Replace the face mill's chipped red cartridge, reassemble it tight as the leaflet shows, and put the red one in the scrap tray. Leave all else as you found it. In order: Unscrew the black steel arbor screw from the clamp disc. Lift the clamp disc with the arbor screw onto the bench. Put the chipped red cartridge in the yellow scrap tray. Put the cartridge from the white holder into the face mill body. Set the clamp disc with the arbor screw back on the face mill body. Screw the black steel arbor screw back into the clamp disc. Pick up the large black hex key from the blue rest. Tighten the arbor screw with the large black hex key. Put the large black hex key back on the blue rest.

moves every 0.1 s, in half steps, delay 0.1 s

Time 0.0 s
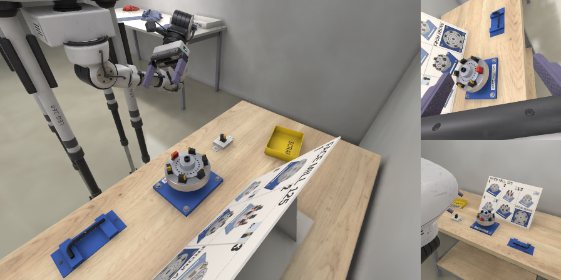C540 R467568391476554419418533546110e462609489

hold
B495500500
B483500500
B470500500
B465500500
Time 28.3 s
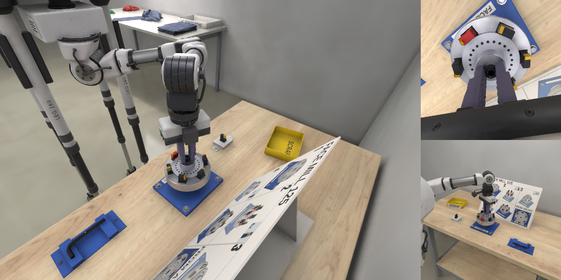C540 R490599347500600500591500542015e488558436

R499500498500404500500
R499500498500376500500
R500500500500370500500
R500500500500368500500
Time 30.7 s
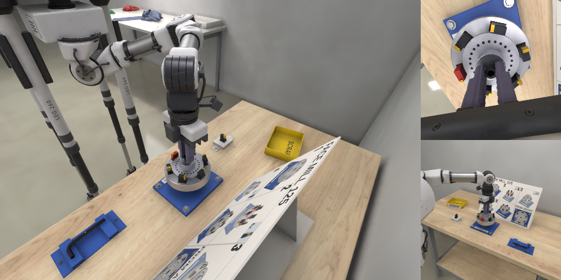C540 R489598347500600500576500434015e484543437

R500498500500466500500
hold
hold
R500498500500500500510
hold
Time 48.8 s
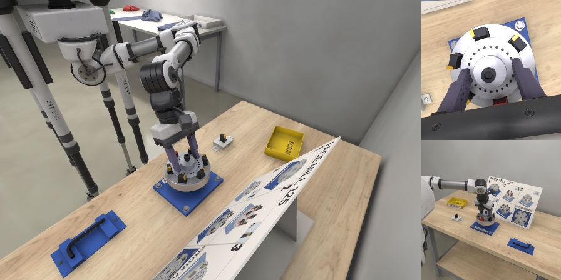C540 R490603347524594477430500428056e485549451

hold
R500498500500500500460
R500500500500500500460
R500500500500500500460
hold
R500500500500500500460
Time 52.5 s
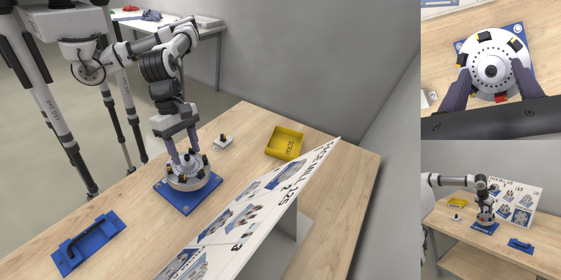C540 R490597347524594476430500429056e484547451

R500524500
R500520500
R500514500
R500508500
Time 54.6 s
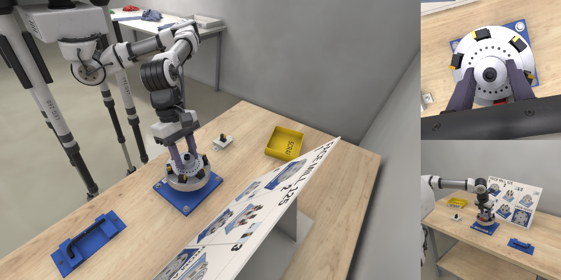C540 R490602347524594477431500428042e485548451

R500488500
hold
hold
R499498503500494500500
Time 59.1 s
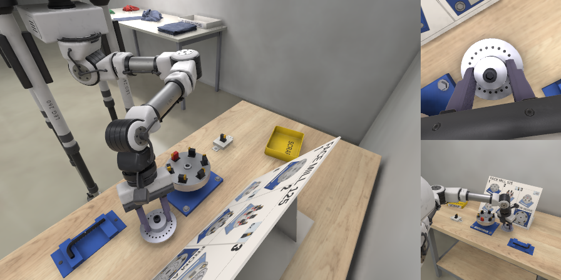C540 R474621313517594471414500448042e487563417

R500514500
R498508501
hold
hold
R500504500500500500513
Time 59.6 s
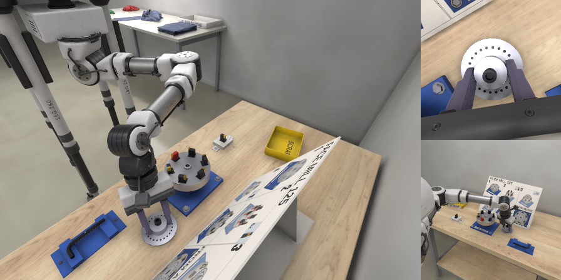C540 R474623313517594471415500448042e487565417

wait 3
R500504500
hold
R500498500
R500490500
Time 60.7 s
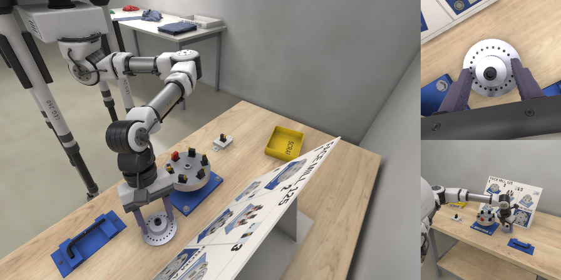C540 R474620313517594471415500448055e487563417

R505416520500496500500e498464520
R506410536500492500500e498460532
R510416555500488500500e498462543
R511428573500484500500
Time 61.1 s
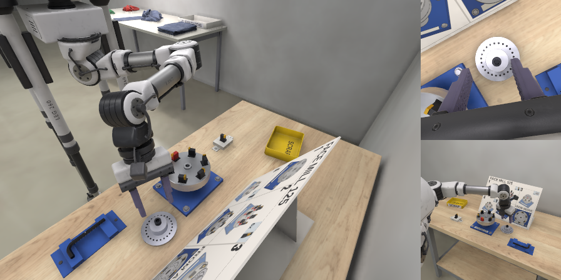C540 R475604317518594471416500446055e487556421

R513452588501482502500
R514472601501480502500
R515492606500478500500
R515500606500478500500
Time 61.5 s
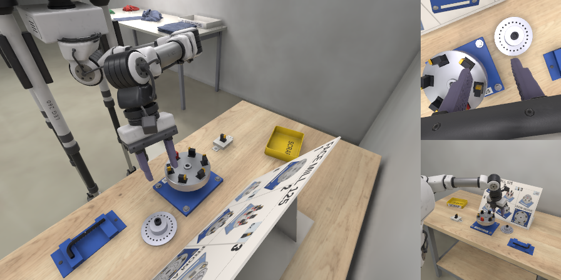C540 R477593334521594474423500436055e487550436

R514508592500482500500
R511512573501486502500
R507516547501490502500
R503514524
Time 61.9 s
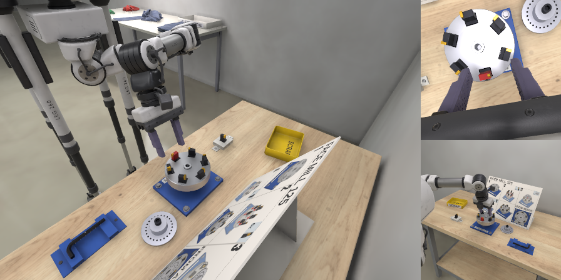C540 R480594352525594476432499427055e485551454

R502510511502498499500
hold
R500502500
hold
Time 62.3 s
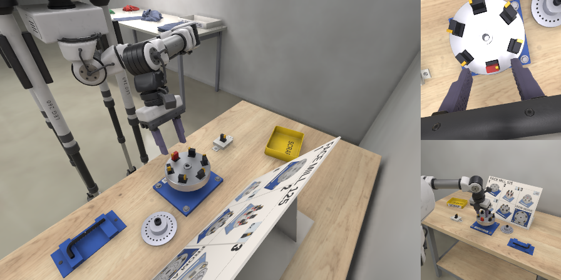C540 R481596355526594477434500425055e484551457

hold
R500504500500500500481
R500510500
R500518500500498500500
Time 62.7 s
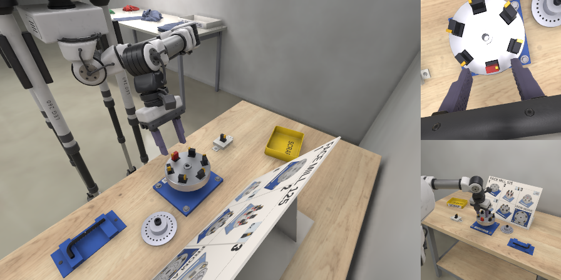C540 R481597355526594478434500425055e484551456

R498522501
R498524501
R500526500
R500524500
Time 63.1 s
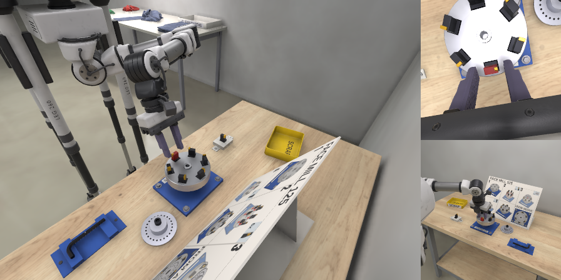C540 R480601355526594478434500425036e485553457

R500518500
R500512500
R500508500
hold
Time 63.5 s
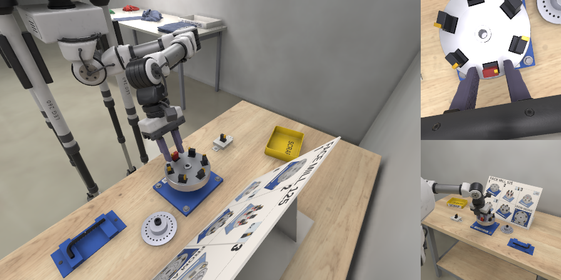C540 R481605355526594478434500425036e485555457

hold
R500500500
hold
hold
R500500500500500500465
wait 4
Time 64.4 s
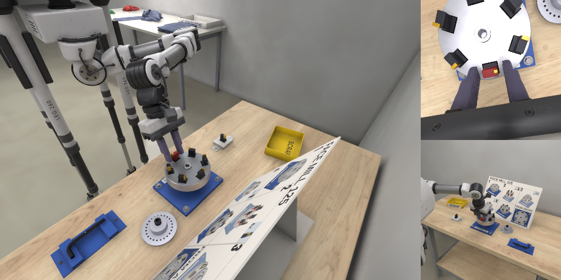C540 R481605355526594478434500425033e485555457

hold
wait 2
R500498500
R500492500
R500482500
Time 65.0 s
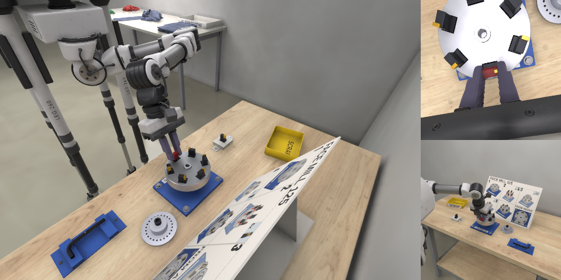C540 R480605355526594478434500425019e485555457

R500468500
R500456500
R500442500
R507438503500498500500
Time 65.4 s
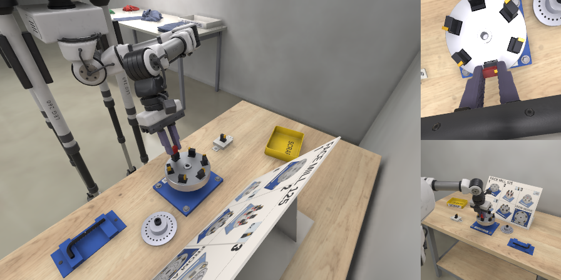C540 R480598355526594478434500425019e484552457

R515438505
R533450513500496500500
R556462522500492500500
R581480533500488500500e494510529
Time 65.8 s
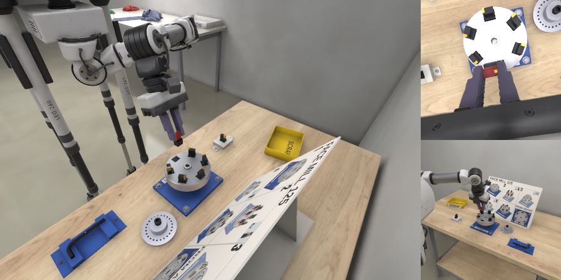C540 R485587357526594478436500423019e483547457

R599494540500486500500
R611508545501484502500
R616514549500482500500
R616520549502482499500
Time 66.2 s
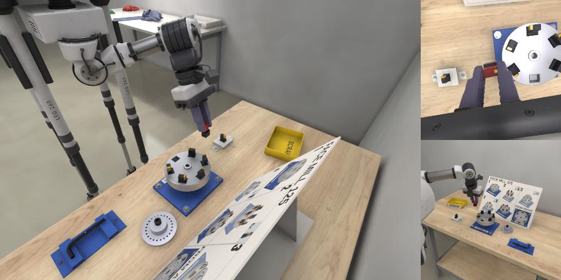C540 R505586365527594481444500417019e482550463

R615526547502482499500
R615530547502484499500
R615530547499484498500
R616530549499484498500
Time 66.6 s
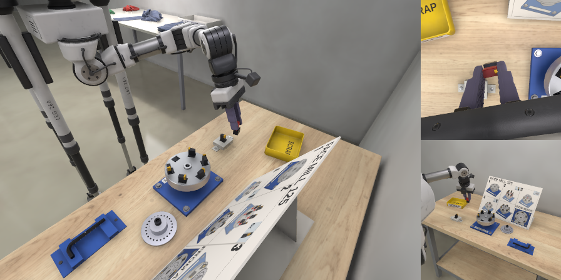C540 R528591374529595485454500411019e482553466

R615532547501482497500
R615530547501482497500
R614530546501484497500
R609530544501484497500
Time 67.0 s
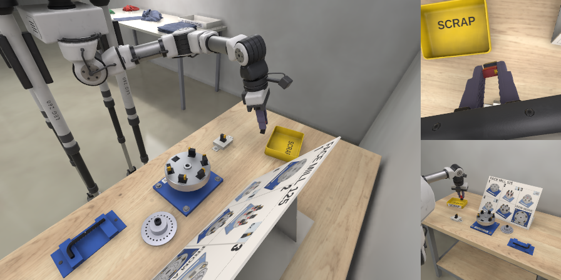C540 R551597383531594488465500406019e483557464

R597534540501486497500
R580534531501488497500
R558534523501492497500
R535528512
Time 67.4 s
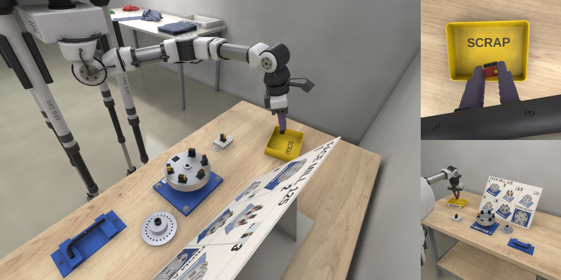C540 R568603390532594491473500404019e486561458

R515520505500498500500
R503512501500498500500
R499506498
hold
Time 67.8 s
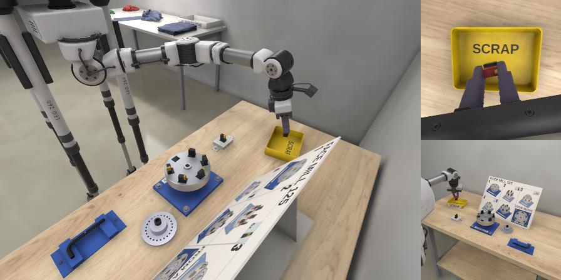C540 R573607391533594492475500403019e487563456

hold
R499504498
R499512498
R500522500
R500532500
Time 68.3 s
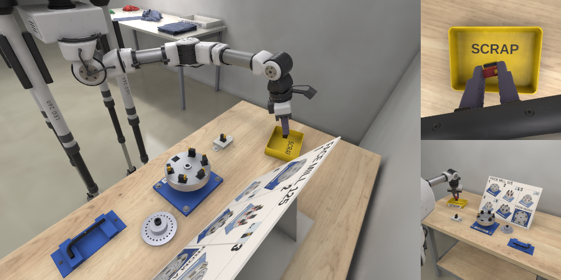C540 R573609391533594492475500403019e487564456

R500538500
R500540500
R500534500
R500526500
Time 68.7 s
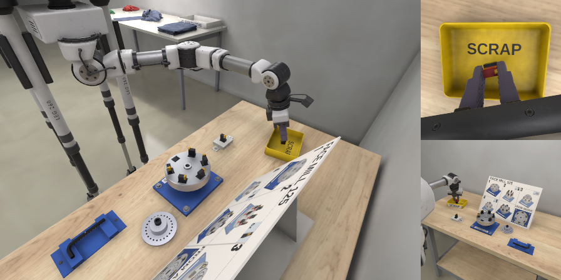C540 R573617391533594492475500403019e487567456

R500516500
R500510500
hold
hold
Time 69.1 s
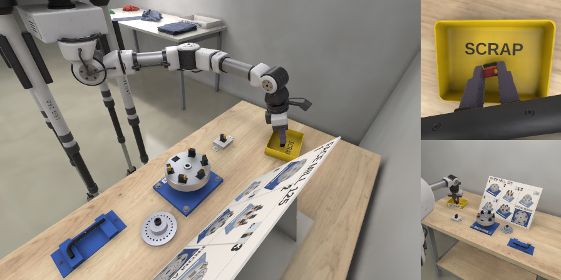C540 R573619391533594491475500403019e487569457

R500508500500500500527
hold
hold
hold
hold
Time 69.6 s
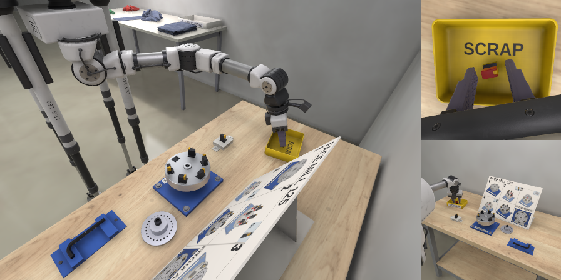C540 R573620391533594491475500403046e487570457

hold
R500496500
R500488500
R498476501
R497464499
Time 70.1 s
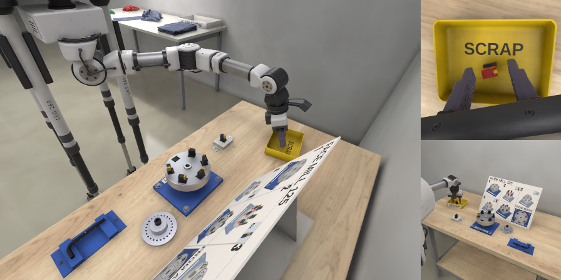C540 R573619391533594491475500403046e487569457

R488456500502504503500
R471452501504508507500
R445460503506514510500
R419470505508520514500e486486539
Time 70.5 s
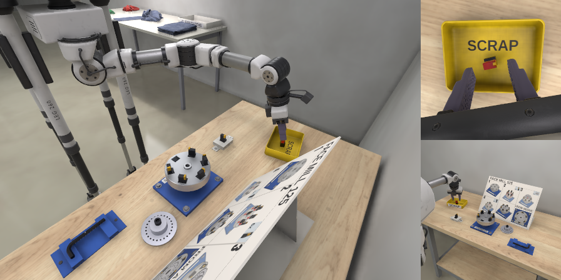C540 R571612391532594492474500404046e486565458

R395482505510526517500
R380488507512530521500
R373492507511532522500
R370492506510532524500
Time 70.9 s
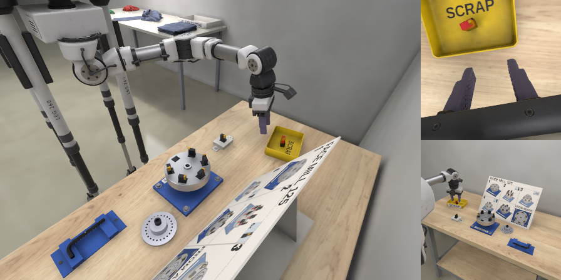C540 R554607392522597494459503409046e483562466

R378498506509532523500
R388506505508528521500
R412516504506522517500
R438522502504516514500
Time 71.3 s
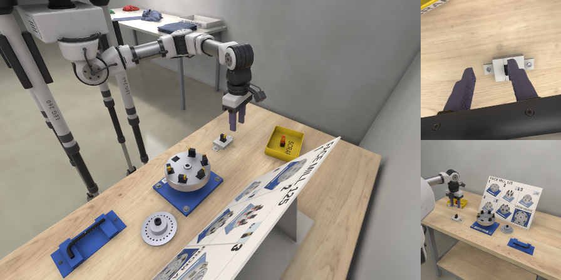C540 R527606394506600498438503421046e480561474

R463524501502510508500
R483520499500504504500
R496514500
hold
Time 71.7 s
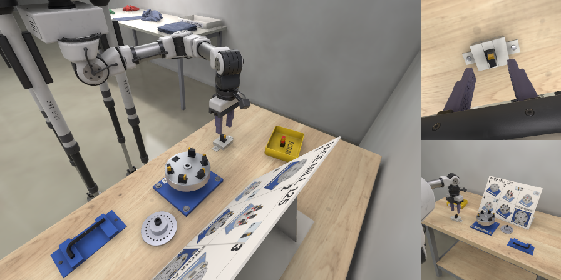C540 R518610395501600500432500427046e479563476

hold
hold
R499504498500502500481
R499510498
R501516497500502500500
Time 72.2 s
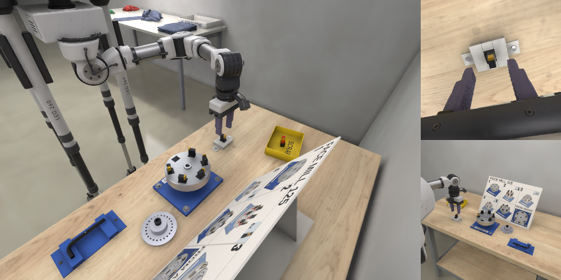C540 R518611395500600500432500426046e479563476

R501520497500502500500
R501524497
R499524498500502500500
R500522500
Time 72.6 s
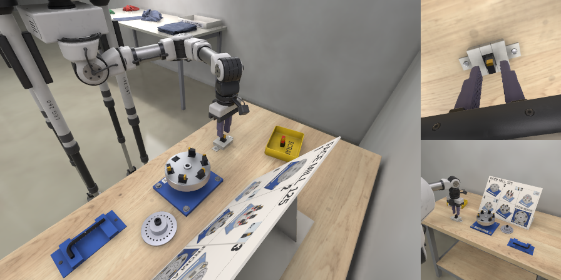C540 R518614394500600500431500428027e479565476

R500518500
R500512500
R500506500
hold
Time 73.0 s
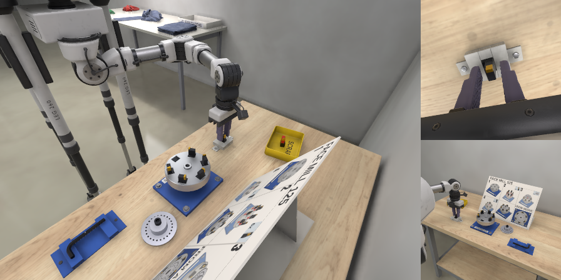C540 R518619394500600500431500428027e480567476

R500502500
hold
hold
hold
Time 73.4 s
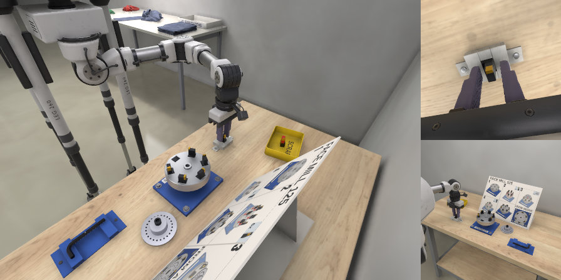C540 R518619394500600500431500428027e480567476

R500500500500500500474
hold
hold
hold
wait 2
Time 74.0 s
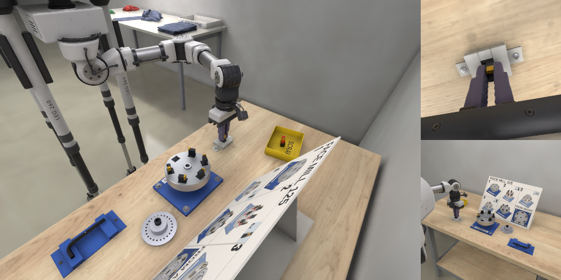C540 R518619394500600500431500428010e480567476

R500496500
R500490500
R500480500500502500500
R498466497500504500500
R488452488500514500500
